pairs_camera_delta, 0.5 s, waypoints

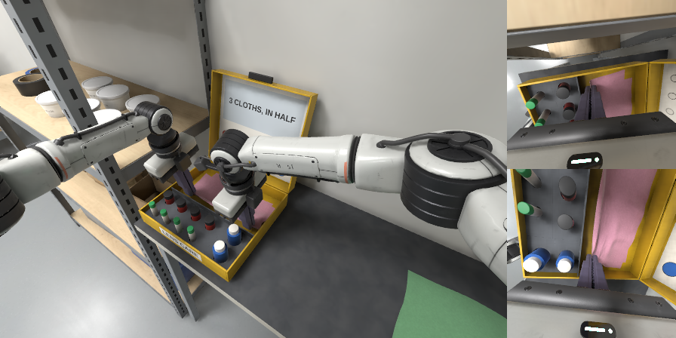R -13 136 625, 10 65 76, 56 -67 50, 2. L -185 61 712, 10 65 76, 55 -67 50, 2. Base. Head 3 41. Camera 550, 0 -75 -66

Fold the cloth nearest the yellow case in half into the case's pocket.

R: position x=+0 y=-2 z=-1 rotation rx=+0.5 ry=+0.4 rz=-0.5 grip=+13 | L: position x=+0 y=-2 z=-1 grip=+13 | base forward=+0 left=+0 turn_left=+0.0 | head pan=-0.1 tilt=+0.0
